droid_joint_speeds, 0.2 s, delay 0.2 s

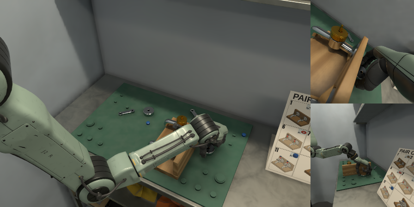R joints 25 12 90 19 -70 -32, 620 -170 33, 0 0 -100, 100 9 0, 56, tips 19 19 148, 30 94 150, 8 94 150, -13 48 79. Torso joints 755. Base. Camera 7 -443 841, 56 49 -66, 64 -77 -3

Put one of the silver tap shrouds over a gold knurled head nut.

[0.00, 0.00, 0.00, 0.00, 0.00, 0.00, 0.61, 0.000, 0.026, 0.002, 0.000, -0.026, 0.000, 0.000, -0.021, 0.000, 0.000, 0.000, 0.000, 0.000, 0.000, 0.000, 0.00]
